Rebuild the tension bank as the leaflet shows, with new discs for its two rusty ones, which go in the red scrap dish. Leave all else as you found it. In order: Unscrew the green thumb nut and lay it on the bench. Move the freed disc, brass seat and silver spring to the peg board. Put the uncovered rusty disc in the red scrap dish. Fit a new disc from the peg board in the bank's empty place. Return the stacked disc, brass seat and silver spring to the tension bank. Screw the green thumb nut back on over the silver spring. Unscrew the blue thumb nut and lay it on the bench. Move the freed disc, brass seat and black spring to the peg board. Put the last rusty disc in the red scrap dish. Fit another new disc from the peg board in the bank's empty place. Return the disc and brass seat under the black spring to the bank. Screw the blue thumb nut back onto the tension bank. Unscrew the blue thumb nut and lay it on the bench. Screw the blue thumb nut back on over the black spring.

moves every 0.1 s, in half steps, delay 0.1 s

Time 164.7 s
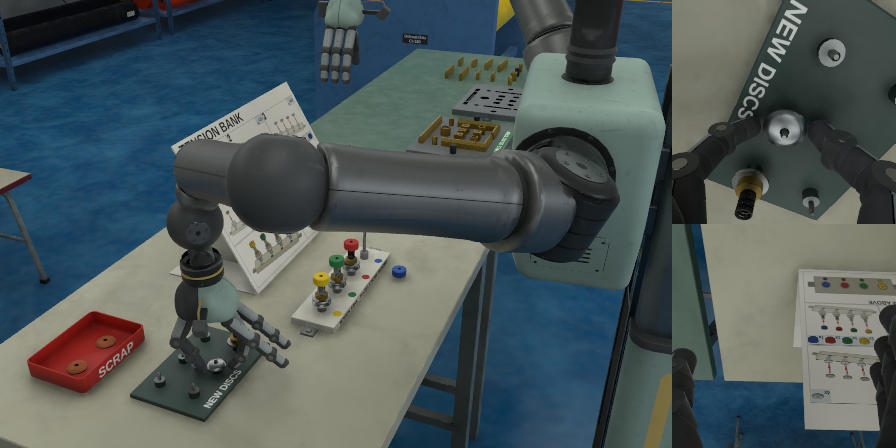C527 R504598623500600500469499405126t500425645i523574647m500574647r477574647e578527604 L453668464504600499400504501031t500526645i523397629m500476647r477397629e486569406

L503498499t500495500m500505500
Lt500499500m500502500
Lt500497499i500501501m500505498r500501501
Lt500496498i500504503m500507497r500505504
Lt500494498i500506505m500508497r500506505
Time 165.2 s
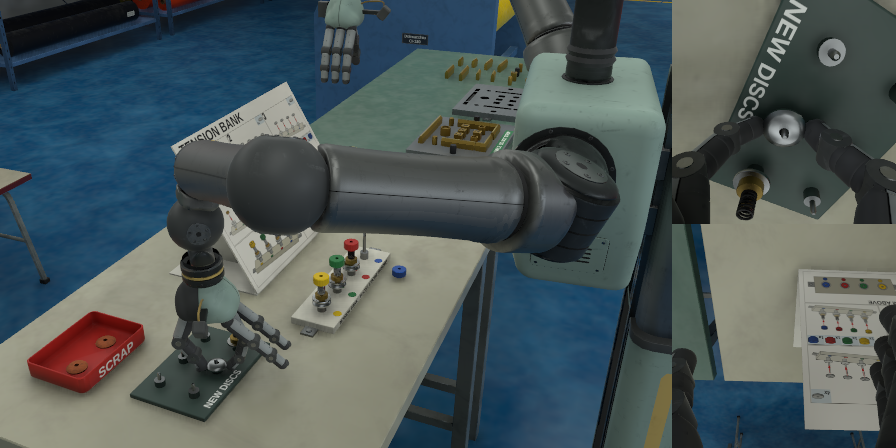C527 R504598623500600500469499405126t500425645i523574647m500574647r477574647e578527604 L453668464504600500400504501026t500523645i523397629m500479647r477398629e486570406

Li500506505m500507498r500506505
L500498500i500506505r500506505
Lt500495499i500506505r500506504
Li500504503r500503502
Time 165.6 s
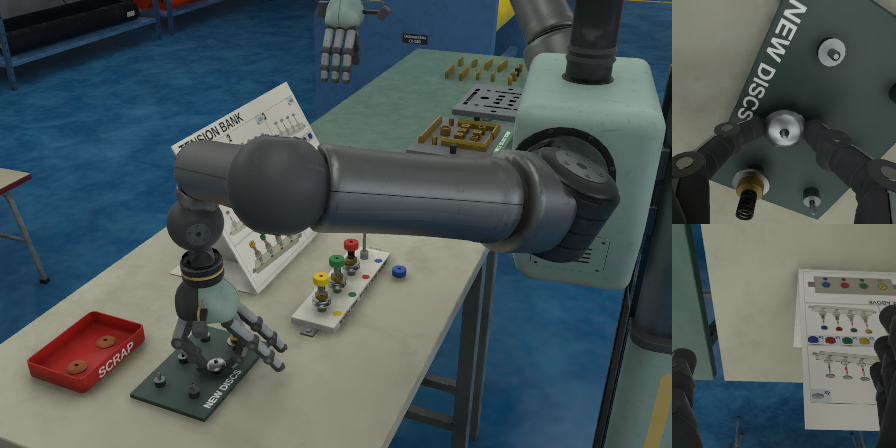C527 R504598623500600500469499405126t500425645i523574647m500574647r477574647e578527604 L453668464504600500400504501025t500523645i523405636m500480646r477405636e486570406

L503498499i500501501r500501501
Li500499499r500503502
L503488499r500502501
L503474499r500501500
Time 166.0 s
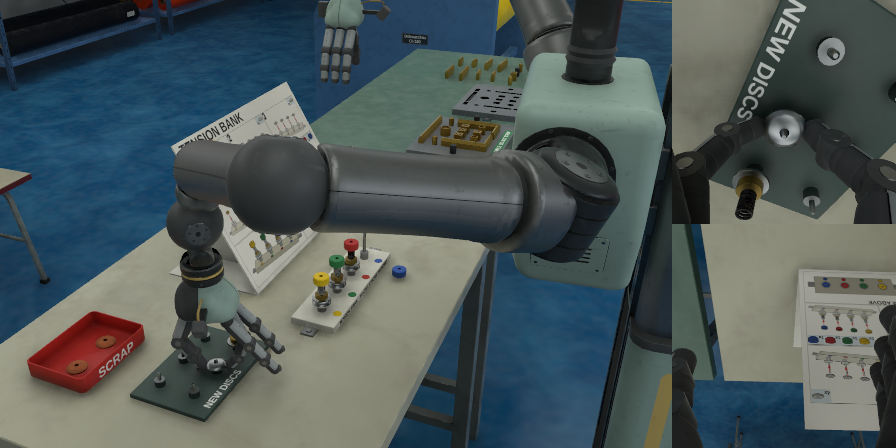C527 R504598623500600500469499405126t500425645i523574647m500574647r477574647e578527604 L453668464504600500400504501025t500523645i523408638m500480646r477408638e486570406

L502456501r500501500
L503440499r500503502e508466506
L505432504e513450510
L510432508e513450516
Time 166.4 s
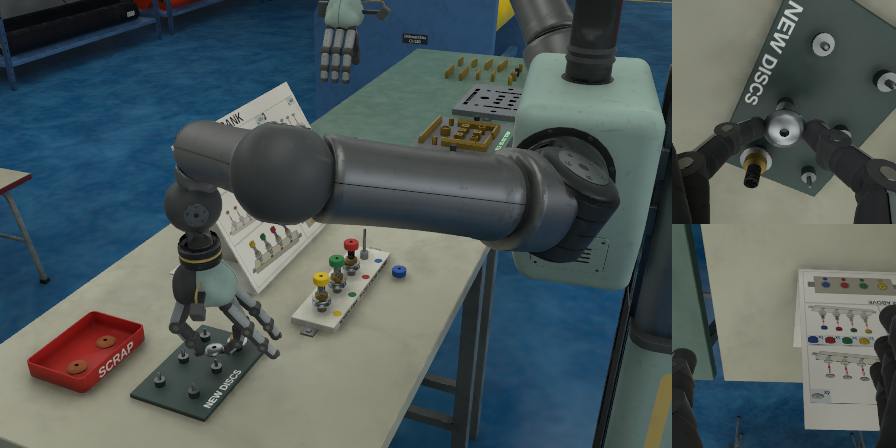C527 R504598623500600500469499405126t500425645i523574647m500574647r477574647e578527604 L453659465504600500400504501025t500523645i523409639m500480646r477411639e488565405

L518440520e509458521
L527454535e507458531
L535472547e504464536
L539486553
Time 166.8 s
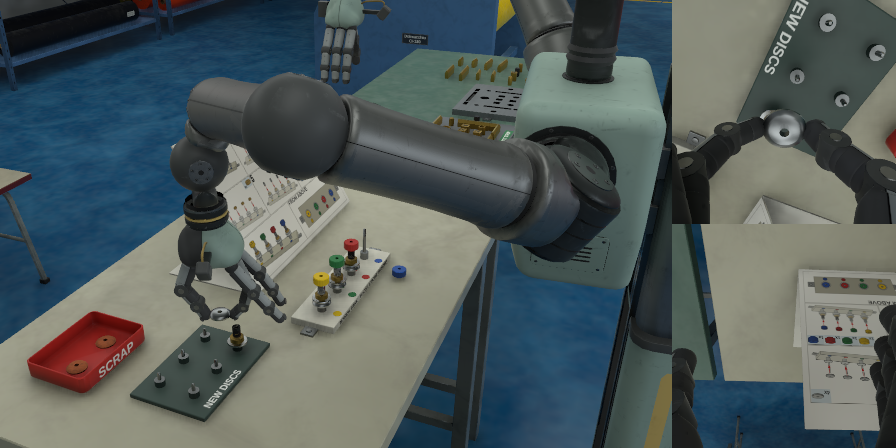C527 R504598623500600500469499405126t500425645i523574647m500574647r477574647e578527604 L458646471504600500400504501025t500523645i523409639m500480646r477413641e491552410

L541496554
L542498554
L542500554
L544500555
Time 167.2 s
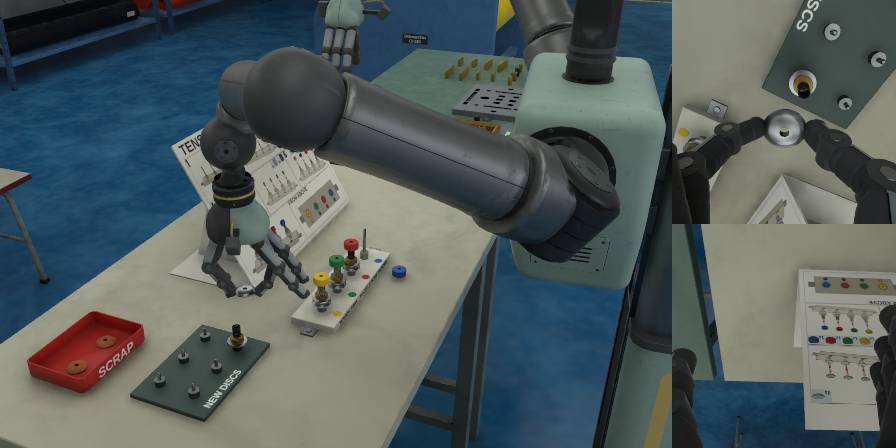C527 R504598623500600500469499405126t500425645i523574647m500574647r477574647e577527604 L466645483504600500400504501025t500523645i523409639m500480646r477413641e489552418

L543500557
L541500554e493494547
L542500554
L542500554
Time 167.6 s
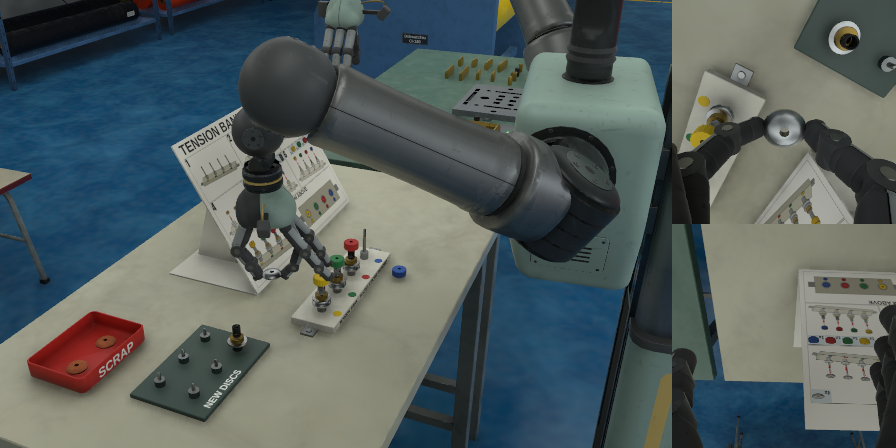C527 R504598623500600500469499405126t500425645i523574647m500574647r477574647e578527604 L475645495504600499400504501025t500523645i523409639m500480646r477413641e488550428

L542500554
L541498554
L541500554
L543500553
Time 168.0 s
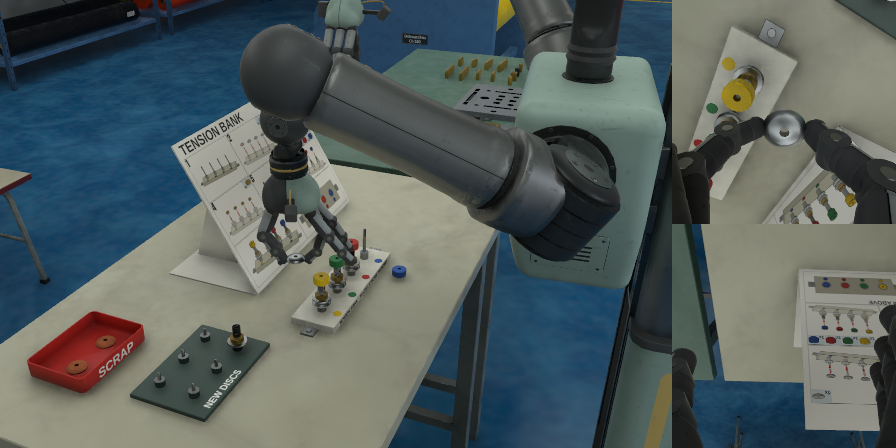C527 R504599623500600500469499405126t500425645i523574647m500574647r477574647e578527604 L483646506504600499400504501025t500523645i523409639m500480646r477413641e487551436

L542500554e507498557
L542500554
L541498552
L542498554
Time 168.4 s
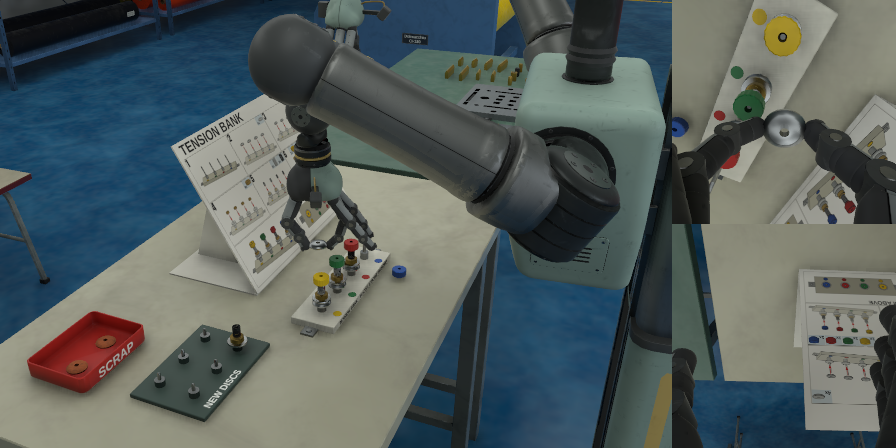C527 R504599623500600499469499405126t500425645i523574647m500574647r477574647e578527604 L493646520504600499400504501025t500523645i523409639m500480646r477413641e489550452

L541500554
L542500554
L541500552502502501500
L543500553
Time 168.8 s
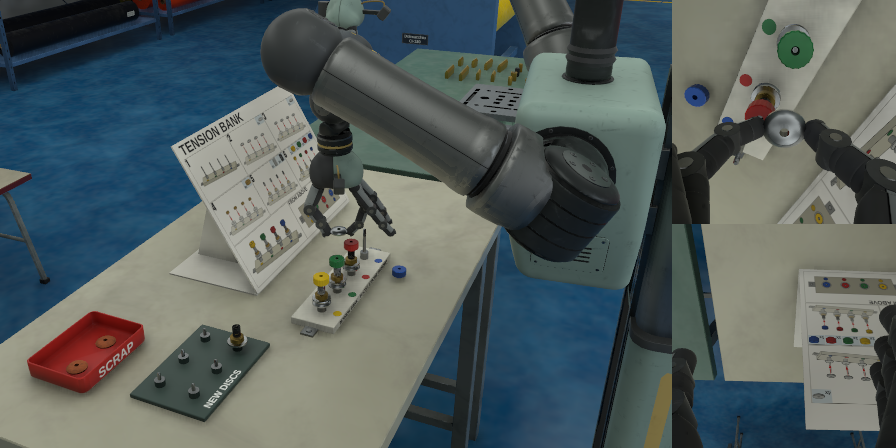C527 R504599623500600500469499405126t500425645i523574647m500574647r477574647e577527604 L501646531504600499400504501025t500523645i523409639m500480646r477413641e491551461

L541502552e522502557
L538506548
L530516536
L518528520
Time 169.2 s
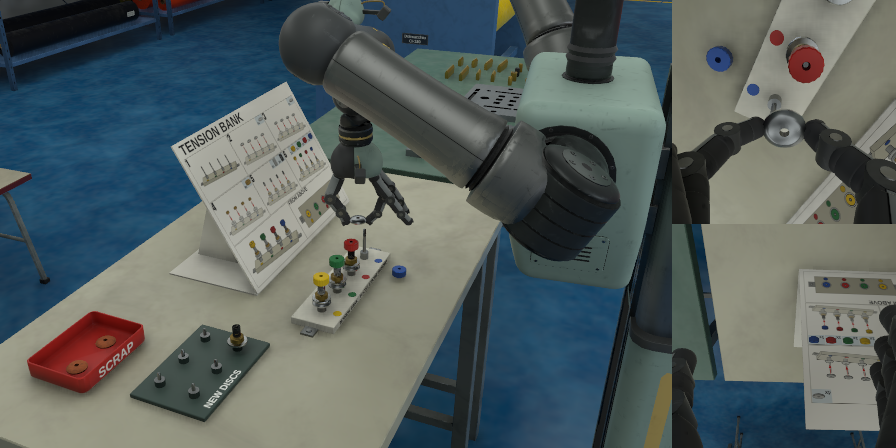C527 R504598623499600500469499405126t500425645i523574647m500574647r477574647e578527604 L510647543503600499400503502025t500523645i523409639m500480646r477413641e496552473

L507524505
L503512499
hold
hold
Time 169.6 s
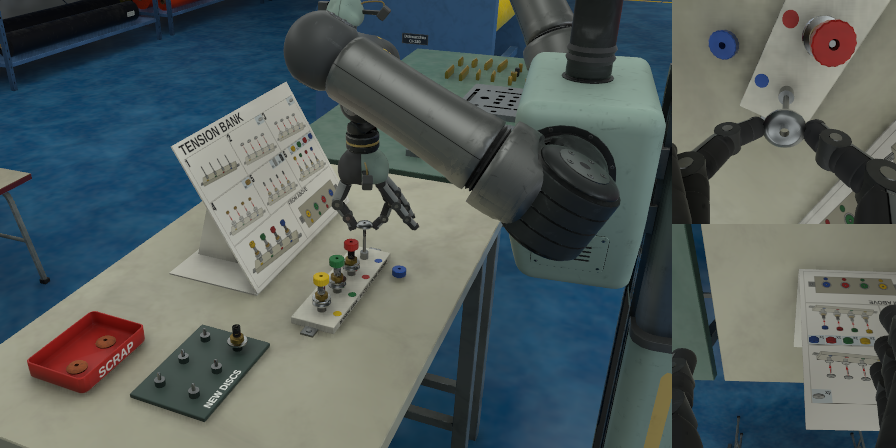C527 R504599623500600499469499405126t500425645i523574647m500574647r477574647e577527604 L512652546503600499400503502025t500523645i523409639m500480646r477413641e496555477

hold
L502500496
L500502494
L500506496
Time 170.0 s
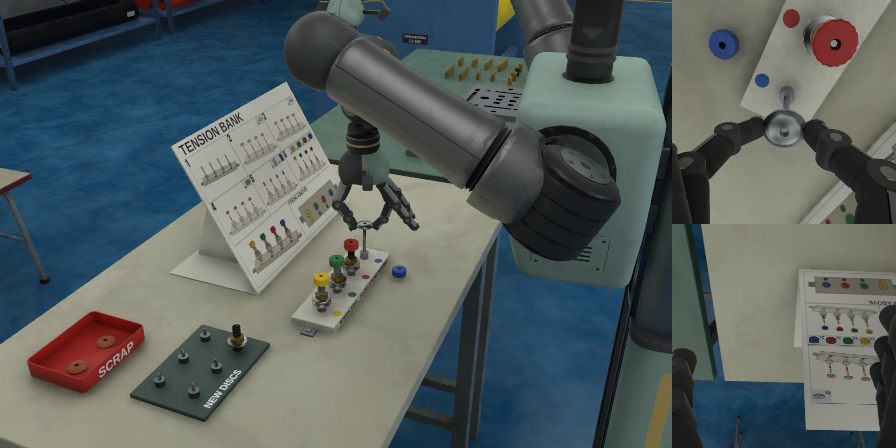C527 R504599623499600499469499405126t500425645i523574647m500574647r477574647e578527604 L512652546503600500400503502025t500523645i523409639m500480646r477413641e496556477

L501508498
hold
hold
hold
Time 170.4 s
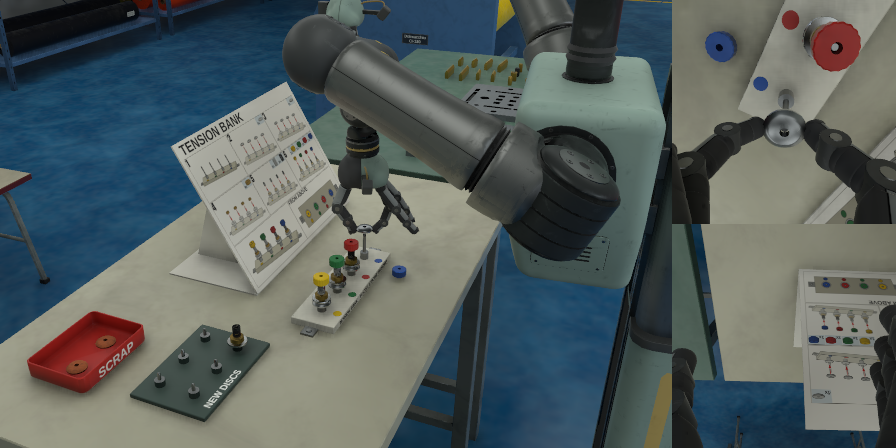C527 R504599623500600499469499405126t500425645i523574647m500574647r477574647e577527604 L512654546503600500400503502025t500523645i523409639m500480646r477413641e496556478

L502498496
hold
L502498494
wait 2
L502514496
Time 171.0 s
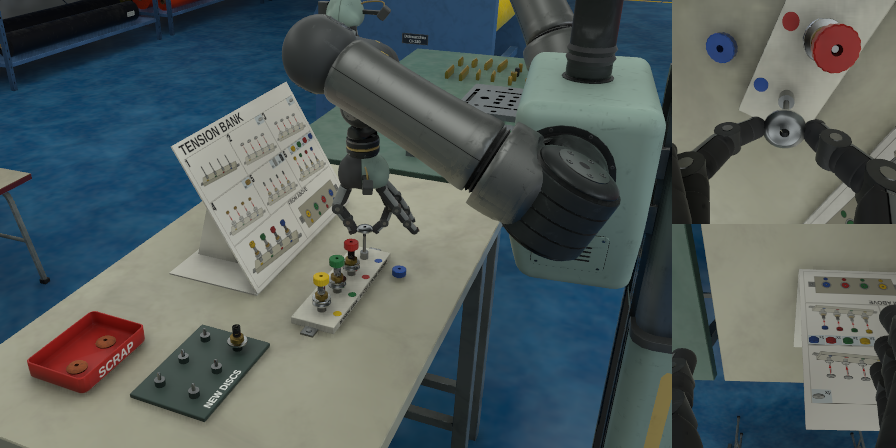C527 R504599623500600499469499405126t500425645i523574647m500574647r477574647e577527604 L512654546503600500400503502025t500523645i523409639m500480646r477413641e495556477

L502530496
L502540496
L502544496
L502536496500498500500t500496499i500497498m500505499
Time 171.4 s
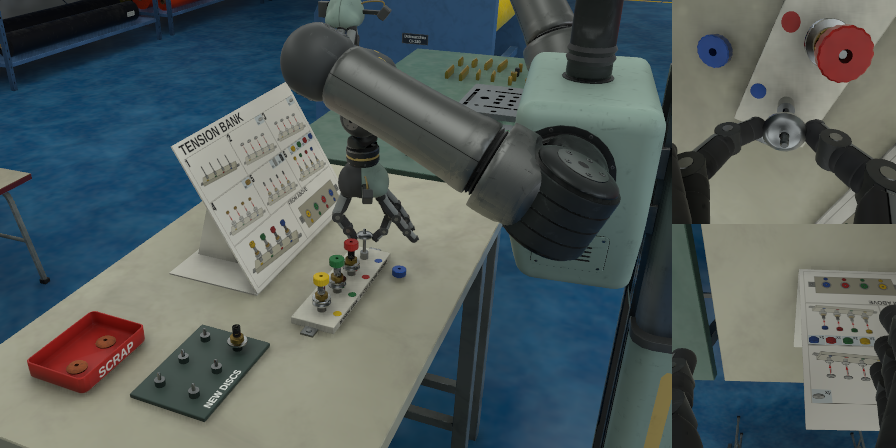C527 R504598623499600499469499405126t500425645i523574647m500574647r477574647e578527604 L512659545503600499400503502021t500522645i523409639m500482646r477413641e494560478

L501522498500496500500i500496497
Lt500501500i500496497m500499501r500496497
L503502499500502500500t500506500i500496497m500492501r500489492
L503498497500504500500t500509501i500490492m500488502r500487491
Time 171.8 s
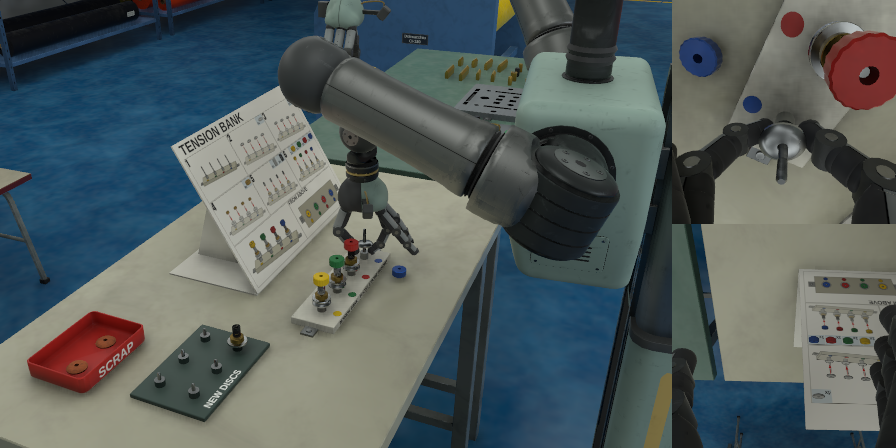C527 R504599623500600499469499405126t500425645i523574647m500574647r477574647e578527604 L512665545504600499400504501016t500519644i523408638m500485645r477411639e494564480

L502498496r500489492
Li500493494r500494495
hold
L501496498r500499499
